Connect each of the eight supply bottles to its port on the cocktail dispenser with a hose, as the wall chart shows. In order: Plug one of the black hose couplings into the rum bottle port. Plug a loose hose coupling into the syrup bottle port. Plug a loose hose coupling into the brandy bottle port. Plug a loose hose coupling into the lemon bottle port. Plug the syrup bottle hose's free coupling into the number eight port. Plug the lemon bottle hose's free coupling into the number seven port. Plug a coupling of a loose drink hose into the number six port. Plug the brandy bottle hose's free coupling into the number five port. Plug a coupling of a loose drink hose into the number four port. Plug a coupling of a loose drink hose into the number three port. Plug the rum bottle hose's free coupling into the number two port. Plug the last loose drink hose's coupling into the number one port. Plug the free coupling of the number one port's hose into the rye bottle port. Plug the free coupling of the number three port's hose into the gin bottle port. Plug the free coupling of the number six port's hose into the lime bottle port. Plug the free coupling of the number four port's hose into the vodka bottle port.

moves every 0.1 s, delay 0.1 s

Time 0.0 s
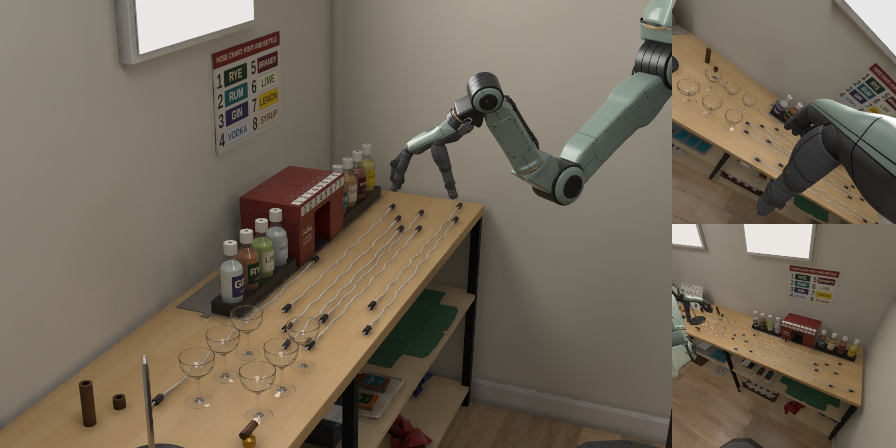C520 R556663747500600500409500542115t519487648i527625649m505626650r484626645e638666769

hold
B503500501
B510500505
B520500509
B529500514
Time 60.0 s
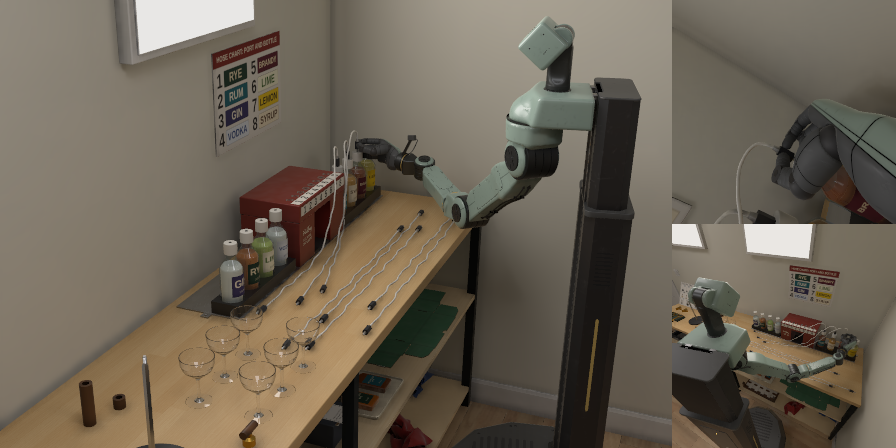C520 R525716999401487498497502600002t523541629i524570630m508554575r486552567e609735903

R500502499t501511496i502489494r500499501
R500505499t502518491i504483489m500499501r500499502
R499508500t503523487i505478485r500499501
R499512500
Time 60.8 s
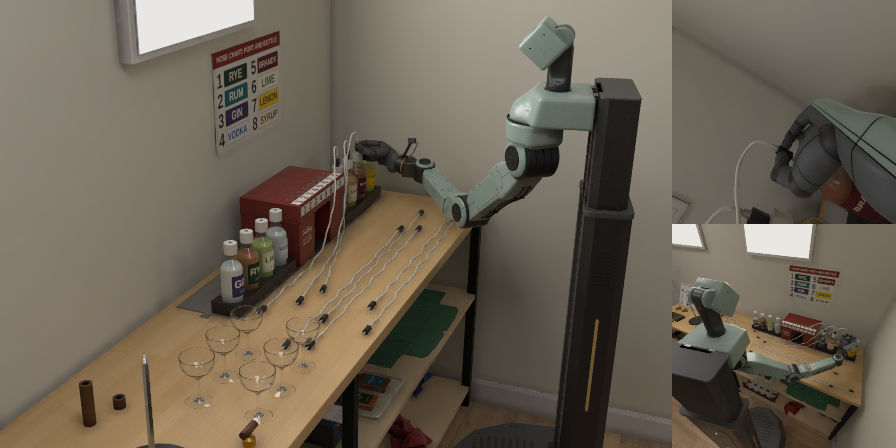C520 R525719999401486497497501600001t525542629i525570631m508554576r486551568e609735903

R499515500
R499515500
hold
hold
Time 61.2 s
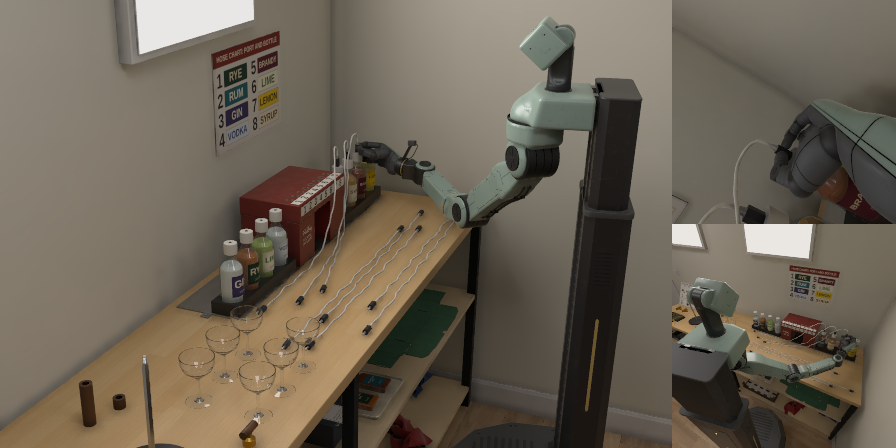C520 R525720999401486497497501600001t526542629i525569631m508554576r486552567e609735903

R499509500
R499504500
R499500500
R499498500t500519489i503482489
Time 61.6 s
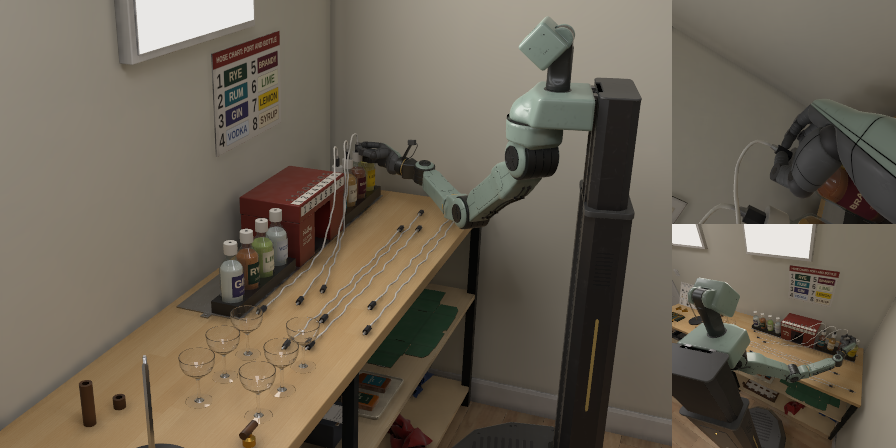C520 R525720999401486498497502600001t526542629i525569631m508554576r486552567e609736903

R499497500t500507497i501493497
Rt501500500i501500500
Rt501499500i501501500
Rt501499500
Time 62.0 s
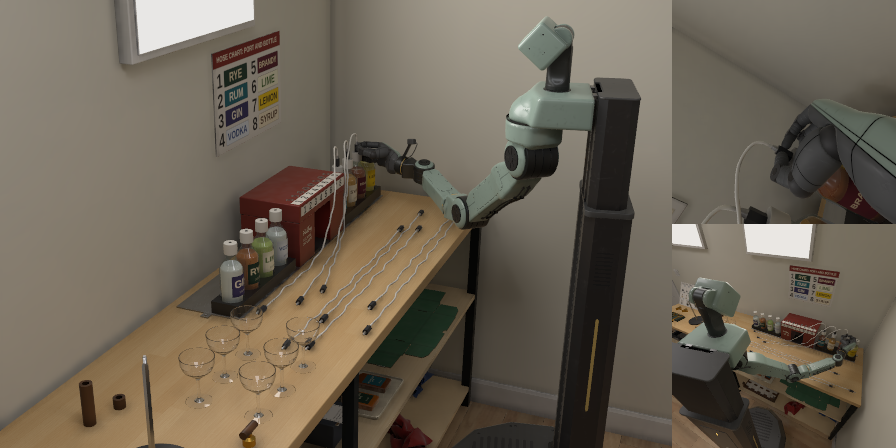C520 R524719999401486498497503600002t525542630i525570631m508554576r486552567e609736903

Rt501498500i500501500
Rt500496500i499503500
Rt500495500i499505500
Rt500495500
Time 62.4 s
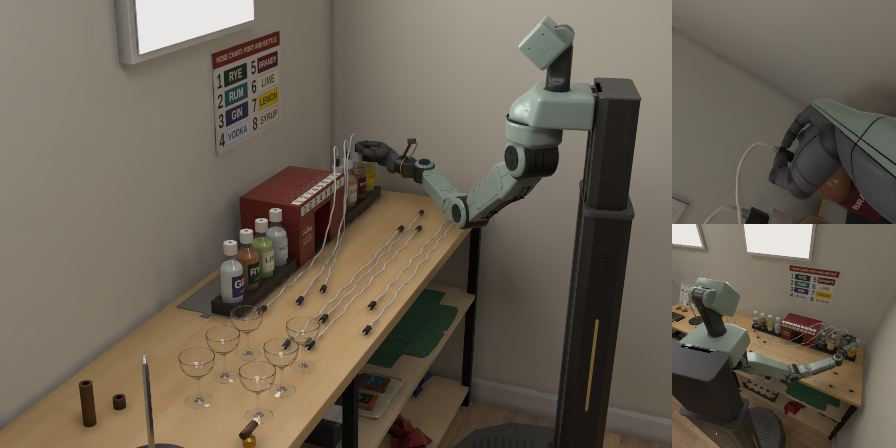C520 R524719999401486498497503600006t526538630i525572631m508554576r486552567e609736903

Rt500497500i500502500
Rt499501500m500499506r500498505
Rt497502499i499500499m500498509r500496508
Rm500498509r500497509
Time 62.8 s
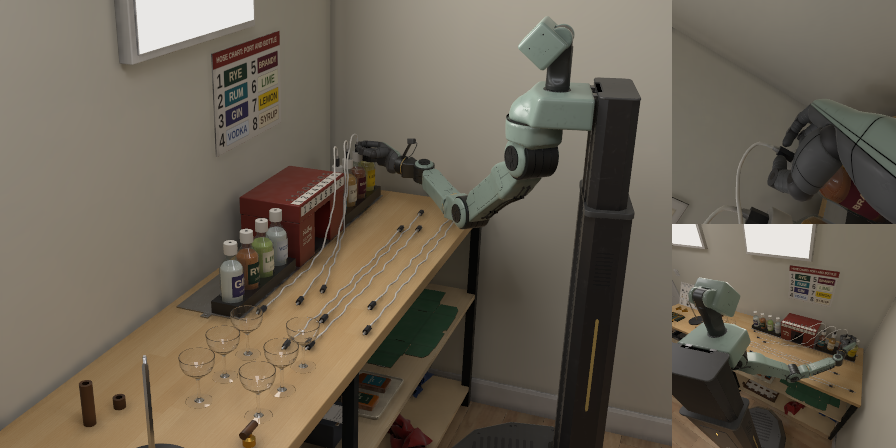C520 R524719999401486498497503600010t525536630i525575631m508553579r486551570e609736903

Rm499500507r500499507
Rt499501500m499500505
Rr500500502
Rm500500503r500500501
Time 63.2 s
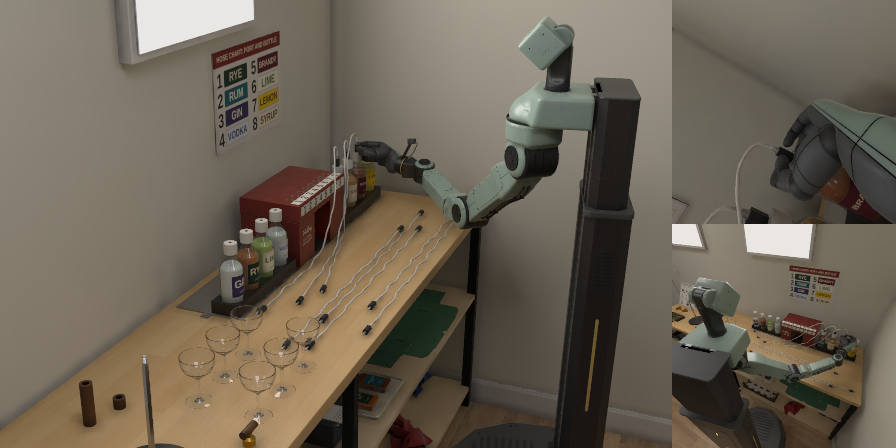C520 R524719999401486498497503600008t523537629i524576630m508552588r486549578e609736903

Rm500501502
R505499500t500496500i500503500m500501502
R517496500501500499500t500492501i499507500m500501502r500500501
R526494499503499496500t500490500i499510500
R525492498506497491500t499489500i498511500m501500500
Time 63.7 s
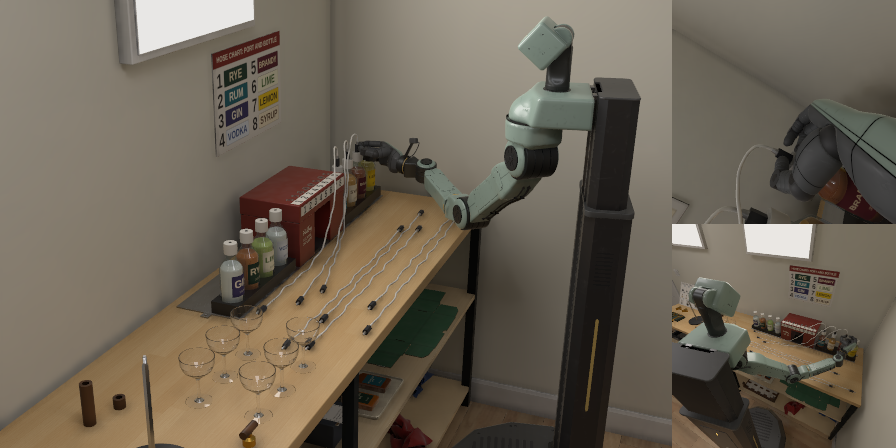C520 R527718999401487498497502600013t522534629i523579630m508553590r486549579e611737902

R520492496509495487500t498489504i498510505m500500499
R517494493510495485500t496489511i498509510
R516499489510495485500t496490514i498507513
R515501487510495485500t499491514i499510514
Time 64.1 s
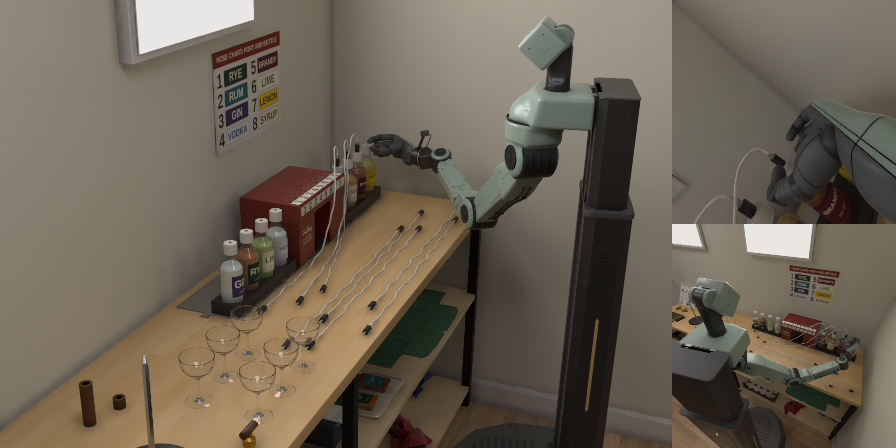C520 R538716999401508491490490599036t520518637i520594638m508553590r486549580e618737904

R514503485510495485500t503490509
R513505483509495485500t503490505i500512505
R512506482509495486500t501492501i500508501
R512507482509494486500t500494500
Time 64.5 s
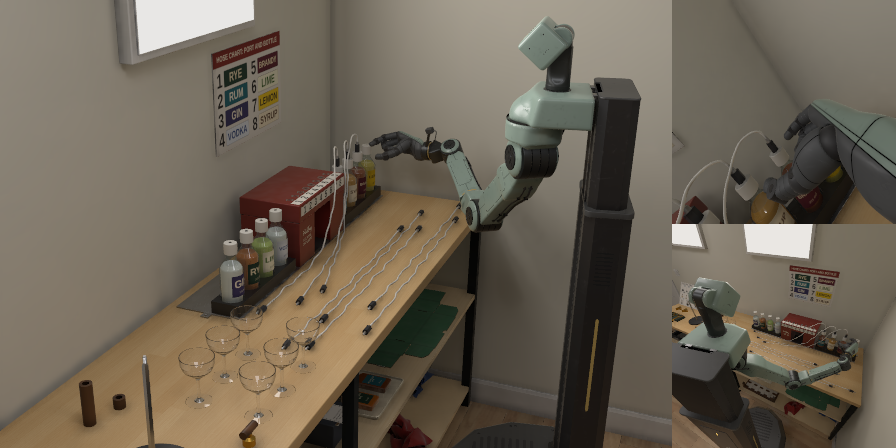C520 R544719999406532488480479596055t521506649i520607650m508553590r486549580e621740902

R511508481509494485500t499497500
R510508480510494485500
R510509479510495485500t499500500
R510509479509495485500
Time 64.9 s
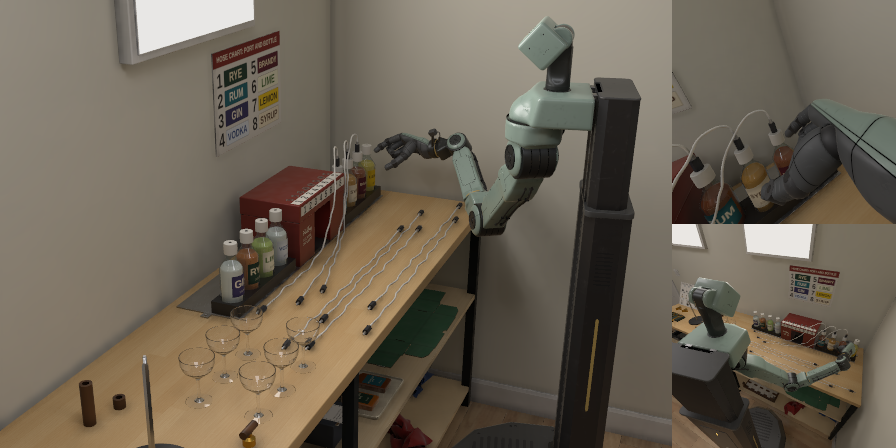C520 R549723995415551487469472591061t520501649i520610650m508553590r486549580e622742900

R509509479509494485500
R509509478509494485500
R510509478509494485500
R510509478509494485500
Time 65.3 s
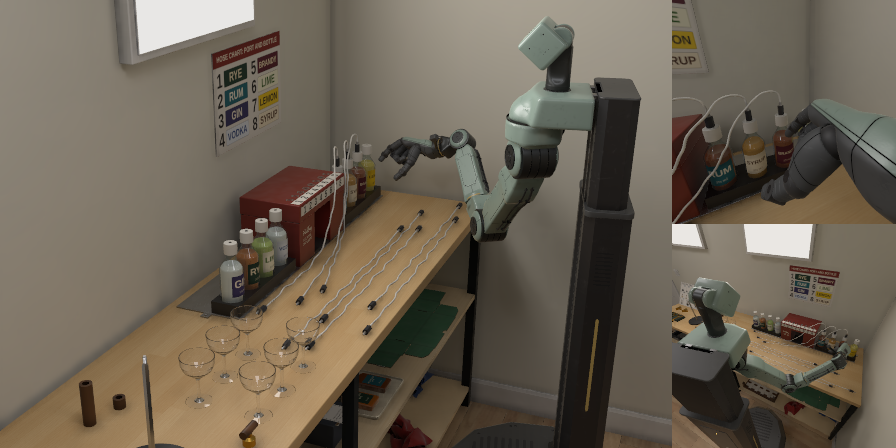C520 R555729985432573491455468583061t520502649i520610650m508553590r486549580e623746896

R509509478509495485500
R509509478509495485500
R510508477509494485500
R511508477509494485500
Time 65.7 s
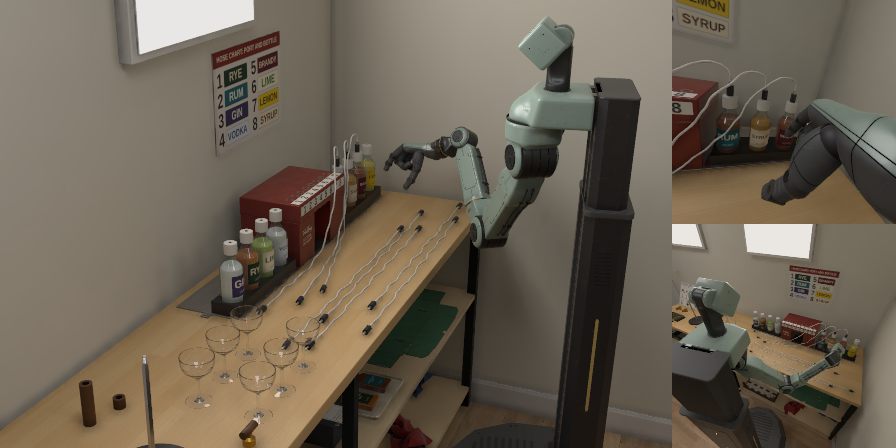C520 R559733977448586497443468576061t520502649i520610650m508553590r486549580e622748893

R511508478509494485500
R511509477509494485500
R511508477509494485500
R511509477509495485500
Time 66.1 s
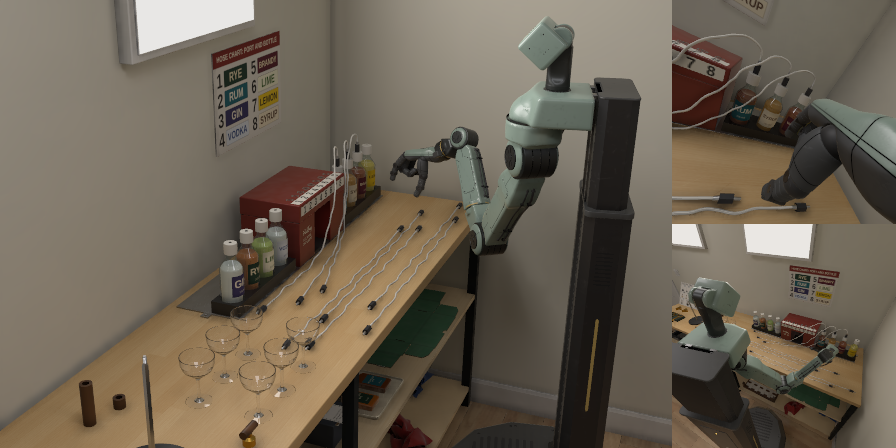C520 R566737967469595507431472567061t520502649i520610650m508553590r486549580e622752887

R511509477509495485500
R511509477509495485500
R511509478509495485500
R511509479509495485500
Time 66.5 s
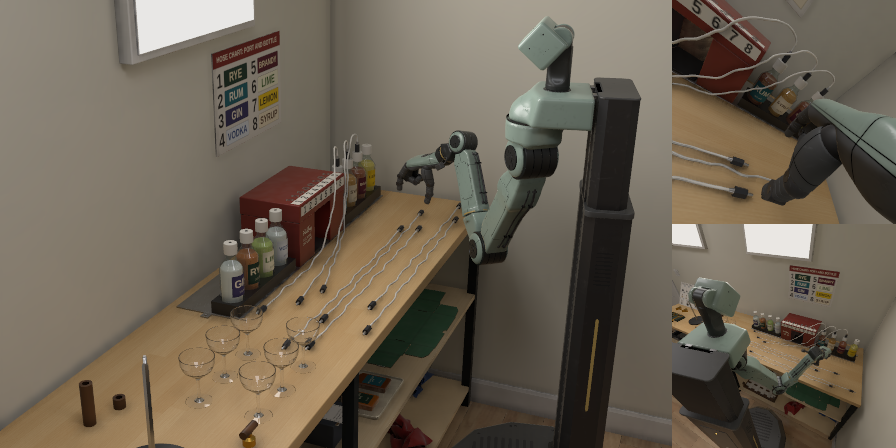C520 R572741958489598519421480558061t520502649i520610650m508553590r486549580e620757880

R510510480509494485500
R509510480509495485500
R508511482509495485500
R507512484509495485500
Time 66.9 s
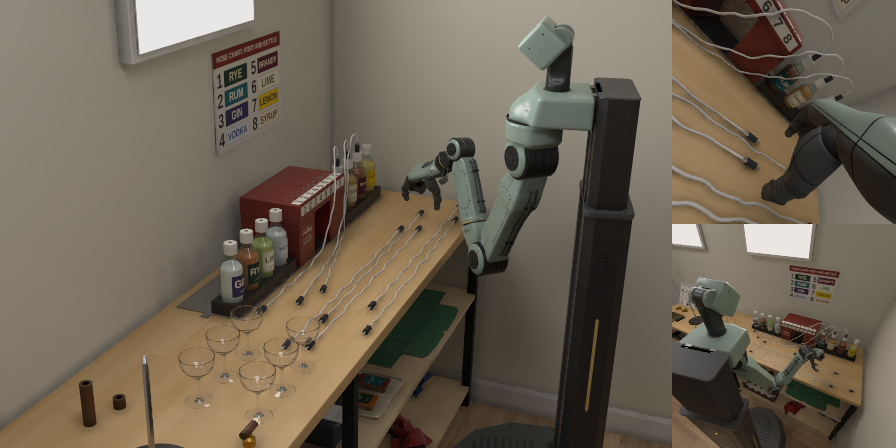C520 R577745949509594533414491550061t520502649i520610650m508553590r486549580e619761871

R504513486509495485500
R501513489509495485500
R499513492509496486500
R498511496508497489500
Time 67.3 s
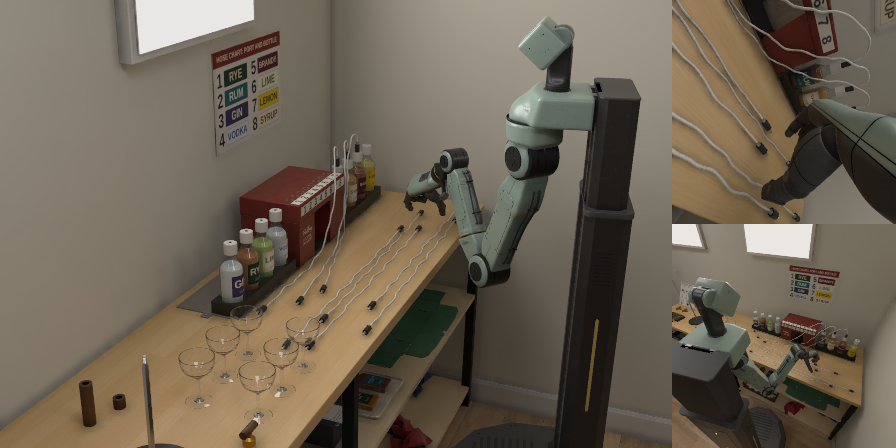C520 R580750944526584547410504542061t520502649i520610650m508553590r486549580e619765861

R497509498506497492500
hold
hold
R500500500500500500500
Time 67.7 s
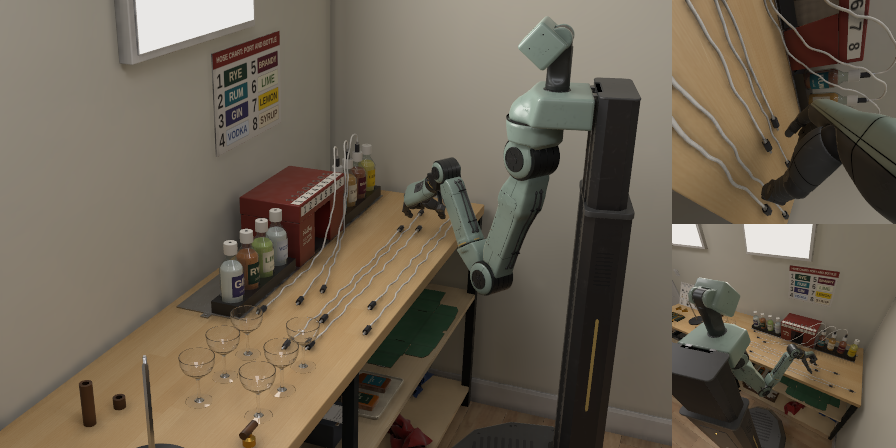C520 R580754943534576555409512540061t520502649i520610650m508553590r486549580e619767854

hold
hold
R495510501
R492519502
R493519501
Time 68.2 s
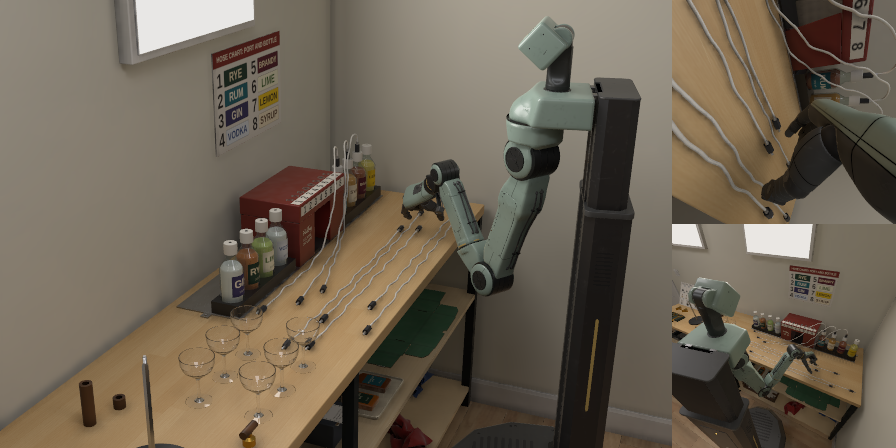C520 R578758944534576555409512540061t520502649i520610650m508553590r486549580e620768852

R497515500
R499514500
R499513500
R494508502
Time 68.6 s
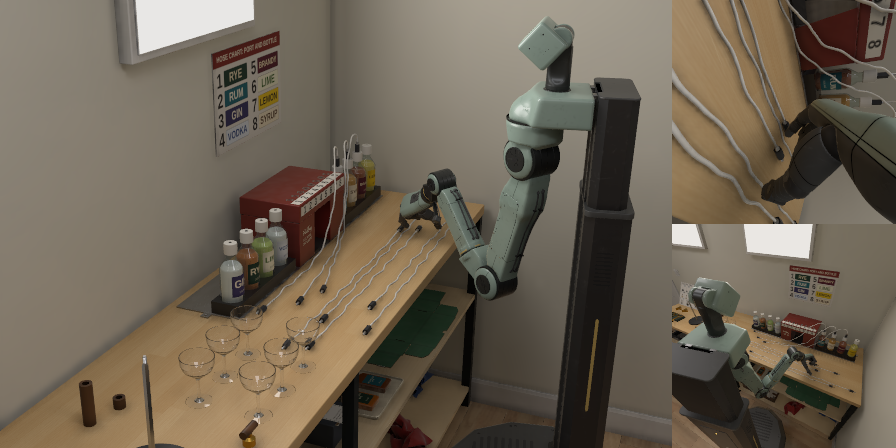C520 R577764944534576555409512540061t520502649i520610650m508553590r486549580e622769849

R488504505
R483501507
R481499507
R485494505
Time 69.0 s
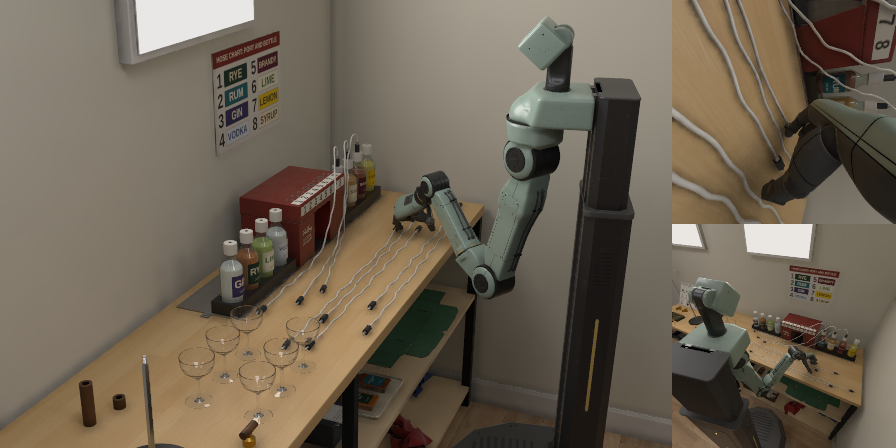C520 R571765946534576555409512540061t520502649i520610650m508553590r486549580e620768851

R490488504
R497484501
R501482500
R502488499
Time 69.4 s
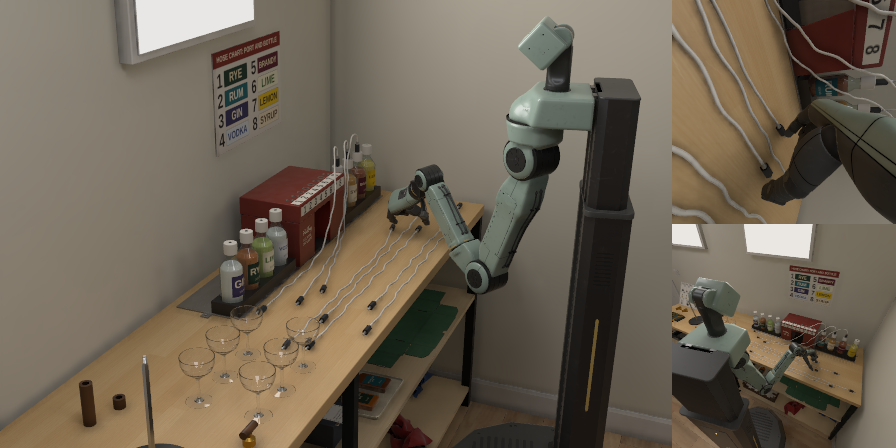C520 R568760947534576555409512540061t520502649i520610650m508553590r486549580e616766855

hold
R500500500
hold
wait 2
R497496502498498502500t500504500i500497500
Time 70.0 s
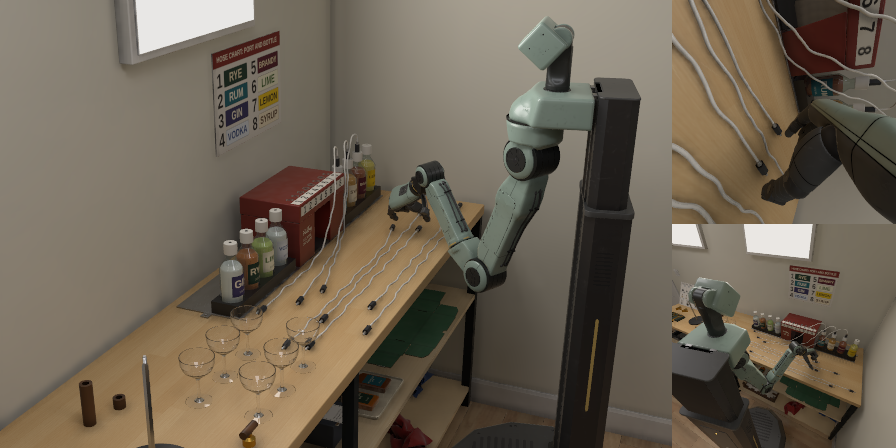C520 R568758947534576555409512540061t520502649i520610650m508553590r486549580e615766857

R495492504496496503500t500507500i500493500
R492495507495496504500t500509499i500490497
R489501508495496504500t500510493i500489491
R489504509496495504500t501511485i501490486
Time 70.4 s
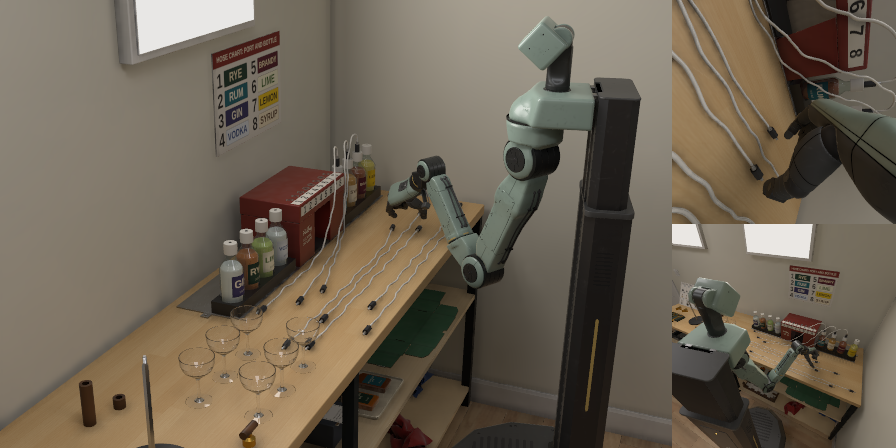C520 R565756949528581552407510534048t520510648i520601648m508553590r486549580e613763862

R488504509496495505500t502510483i502491484
R488503509496495505500i502491489
R488502509496495504500t501506494i502491495
R488501509495495504500t500508497i501490499
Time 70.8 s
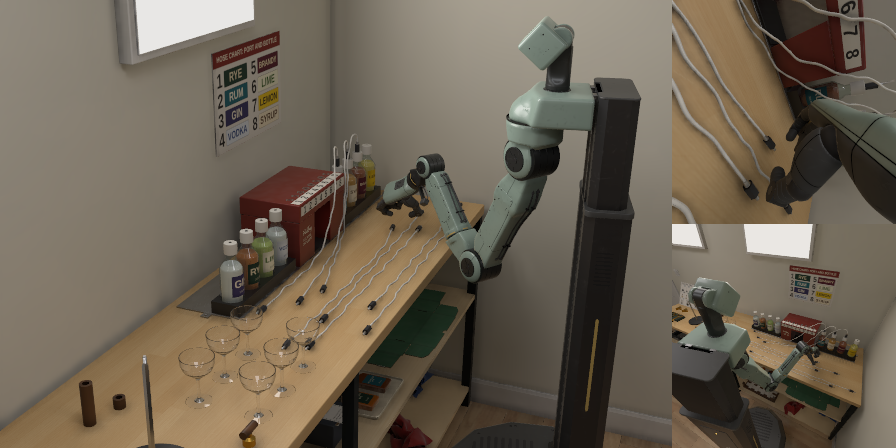C520 R560758953520585549404506528031t522521631i522589631m508553590r486549580e613762866

R490502509495496505500t500510498i501495500
R492505508496496505500i500496500
R494508505497496504500t500502500i500498500
R498506502498498503500t501500500
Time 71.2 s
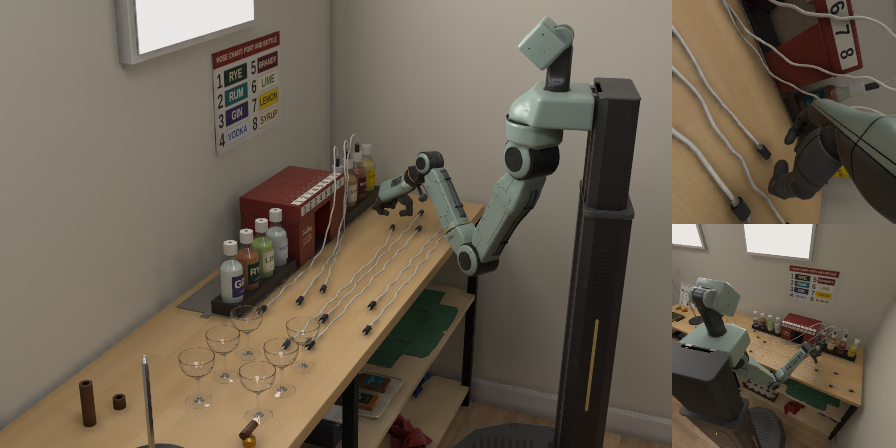C520 R555760956511589544402502521017t522531628i523581631m508553590r486549580e612760871

Rt500501500
R500500500t500500499i500498499
Rt500505498i501493497m500500497r500500498
R499502500t500502500i500499500m500499500r500499500
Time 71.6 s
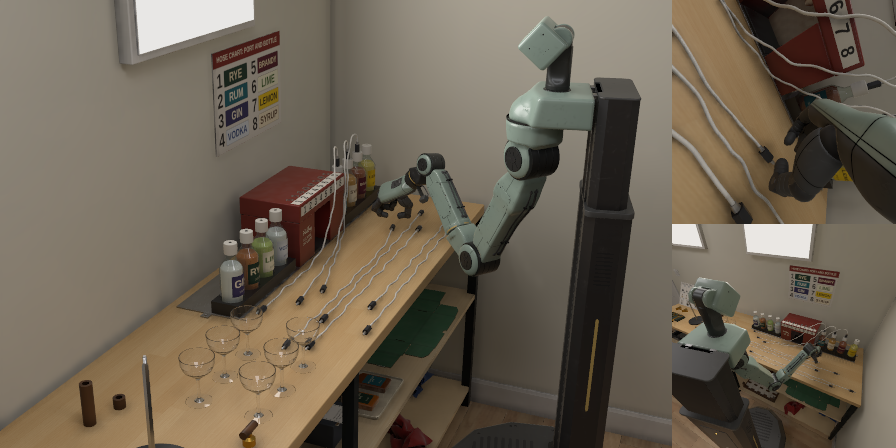C520 R554761957508590543402500519015t522532628i523579630m508553590r486549580e613760871

R499510499t500504500i500497500m500500499r500500499
R499519499t500499501i499503501m500500502r500500501
R500521499500501500500
R500518500
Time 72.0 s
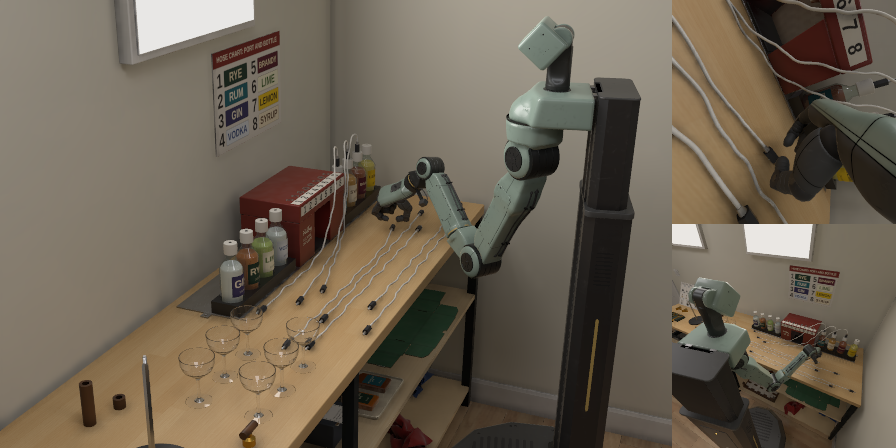C520 R554767957508590543402500519010t522535628i523577630m508552589r486548579e614761868

R500514500501501500500
R501511499
hold
R500502500i500501501
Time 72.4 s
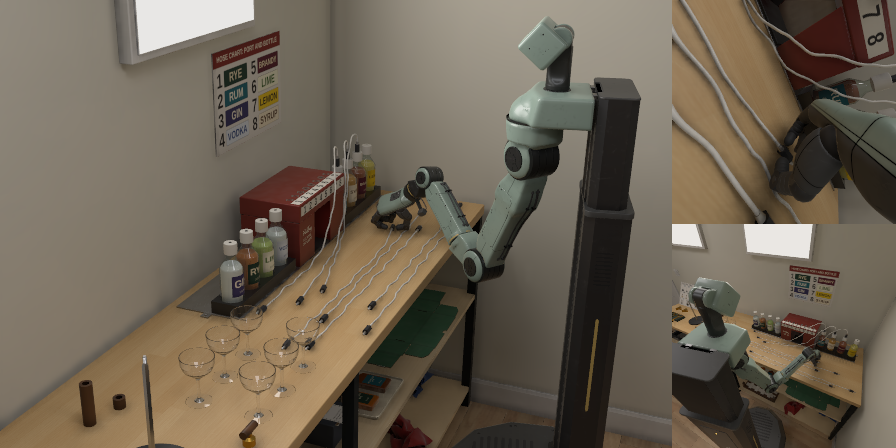C520 R554772957509590543402500521012t522534628i523578630m508553590r486548580e615763865

Rt500501500i500499501
Rt500505500i500496501
hold
R501502500i500496500
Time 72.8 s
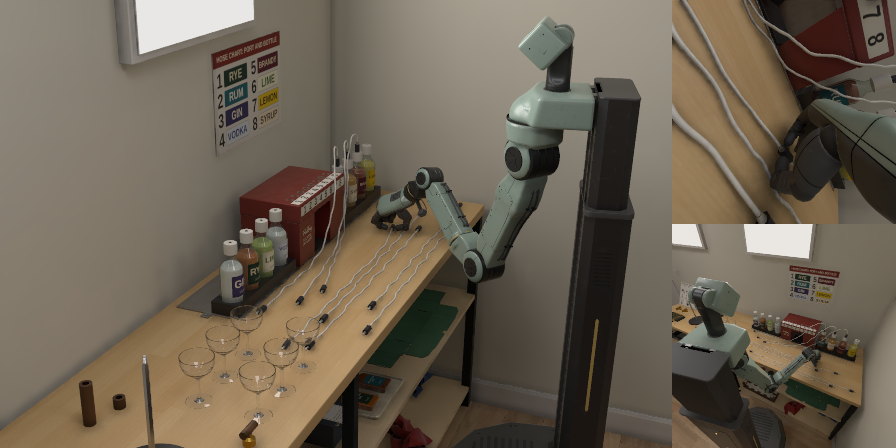C520 R554772957508590543402499520009t522536628i523576630m508553590r486548580e615763866

Ri501495500
Rt500501500
Rt500501500i500496501
Rt500498500i500500501
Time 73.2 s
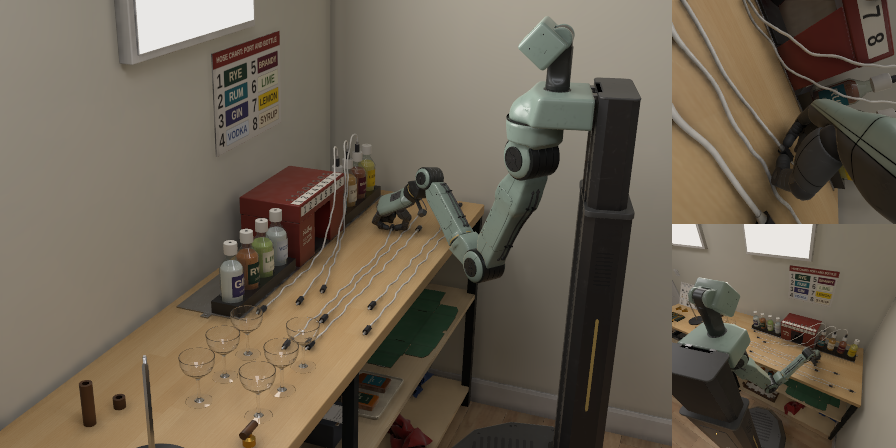C520 R554772957508590543402499520005t522539628i524572630m508553590r486548580e615763866

Rt500502498i500497498m500500498r500500499
Rt501507496i501493496m500499496r500500496
Rt501510495i502490495
Rm500500496r500500496
Rt501510497i502490497m500500496r500500497
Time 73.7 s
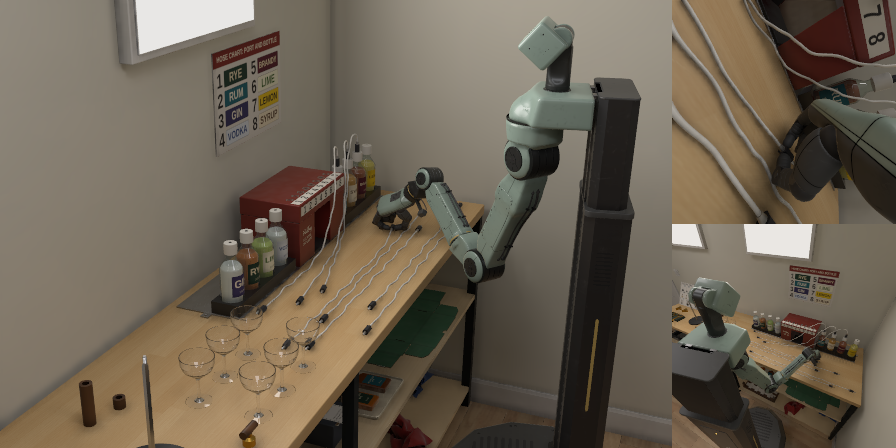C520 R554772957509590543402499520002t522540627i524571629m508552586r486548576e615763865

Rm500500496r500500497
Rm500500496r500501497
R501501500499500500500t501510496m500500496r500501497
R501495502497502504500
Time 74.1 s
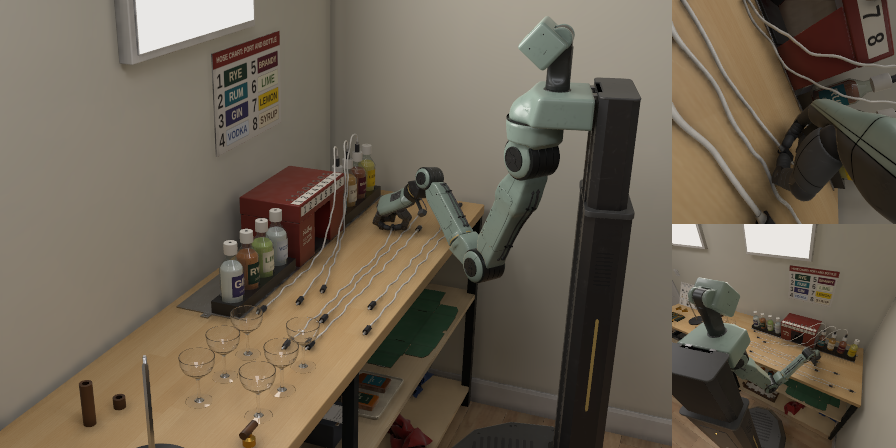C520 R554772957509590543402499521002t522540628i525570630m508552582r486549573e615763866

R501488505494504508500i501490495m500500497r500501497
R500480509492505511500i501490495m500501497r500501497
R499477512491506513500t501506498i501493497
R498476516490506514500t501505499i501495498m500501498r500501498
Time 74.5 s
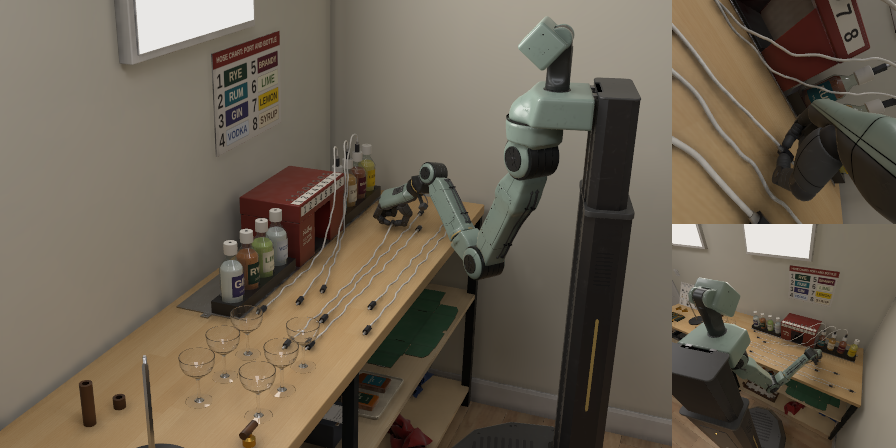C520 R554767958501593536404491526002t522540628i524570630m508552577r486550569e615761870

R498476519490506514500t501505498m500501499
R497476522490507514500r500501499
R497477523490507515500r500501500
R496477524491506515500
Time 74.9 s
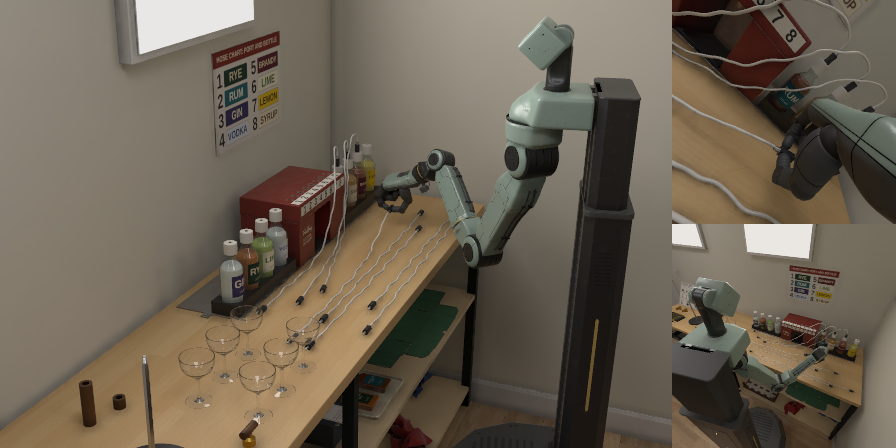C520 R552757966484596522411476538002t522541628i524570631m508554576r486551567e616756880

R497478525491506514500t501505498i501494497
R496479525491507514500i501495497
R496480524490507514500t501506498i501494497
R496480525490506514500t501507497i501493496
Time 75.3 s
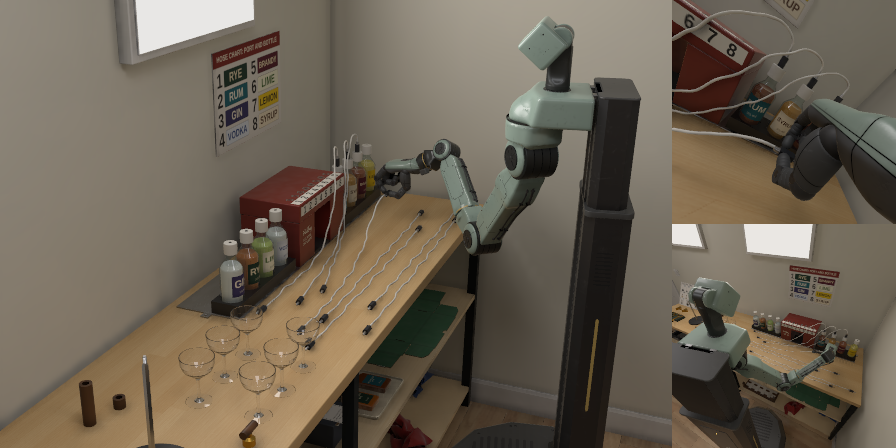C520 R550747976464593511421464550002t522541628i524570631m508554576r486552567e617750889

R496480525491507515500t501508496i501492495
R496481525491507515500t501507497i502493496
R496482524491507514500t501508497i502492496
R496482524491507514500t501509496i502490495
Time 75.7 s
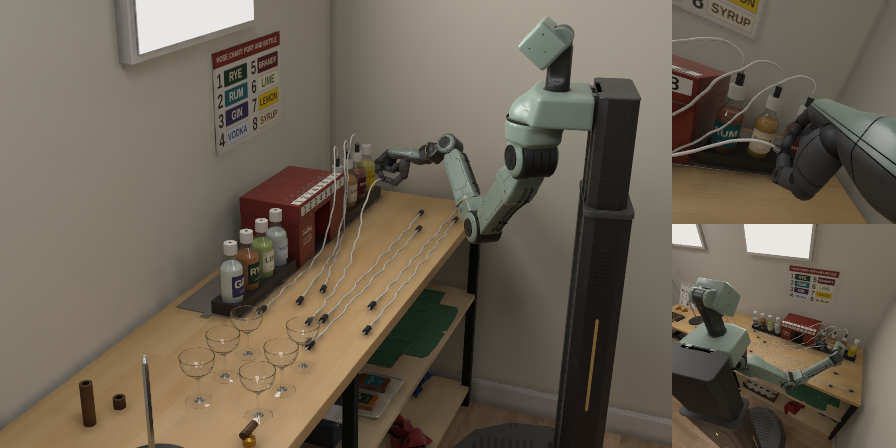C520 R547737988443582500437457565002t523541628i525570631m508554576r486552567e619743898

R496483523491507514500t501510495i501489494
R496483523491507514500t501511495
R496483523491507514500i502489494
R496484523491507514500
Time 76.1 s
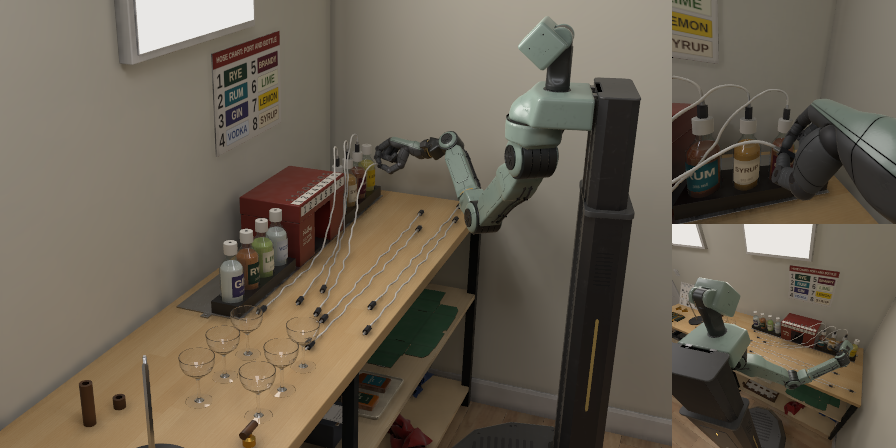C520 R544730997429570496452456576002t523541628i524569631m508554576r486552567e619739903

R496485523491507514500
R496485523490507514500
R496485523490507514500
R496486523491507514500
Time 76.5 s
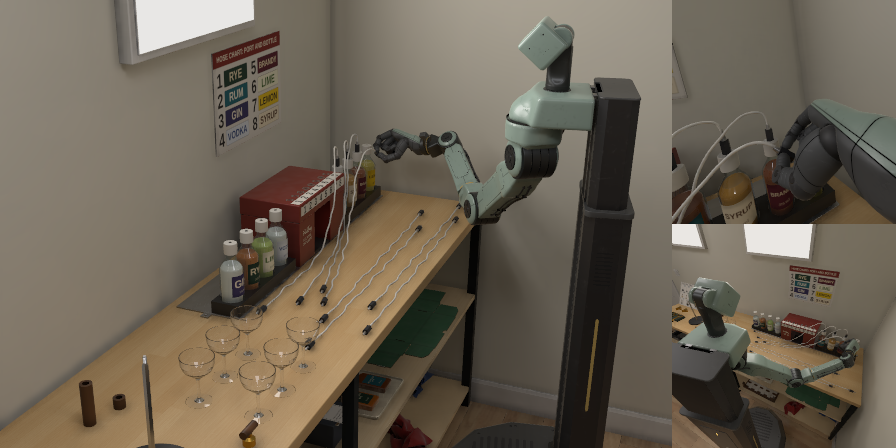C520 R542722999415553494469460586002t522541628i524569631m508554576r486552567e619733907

R495487522491507514500
R495488522490508514500
R494489522490508514500
R494490520491507514500
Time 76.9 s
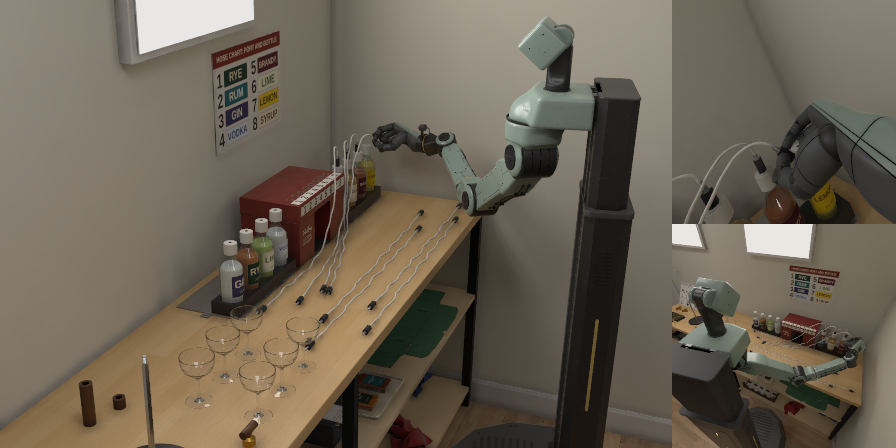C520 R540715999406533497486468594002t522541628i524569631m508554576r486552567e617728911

R494491519491507514500
R494495519490507514500
R493497517490507514500
R492502514490507513500
